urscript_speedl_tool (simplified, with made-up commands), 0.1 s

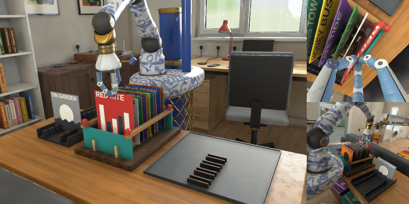R -163 256 952, 3 100 5, -53 6 -84, 0, tips 0 -10 146, 6 4 145, -6 4 146. Base. Camera 502, -1 30 95, 100 4 0

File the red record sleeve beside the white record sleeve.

speedl(in_tool([0.000, 0.010, 0.082, 0.00, -0.06, -0.22]), a=5)
rq_move(255)
set_thumb([0.000, 0.000, 0.000])
set_index([0.000, 0.000, 0.000])
set_middle([0.000, 0.000, 0.000])
set_base([0.000, 0.000, 0.00])
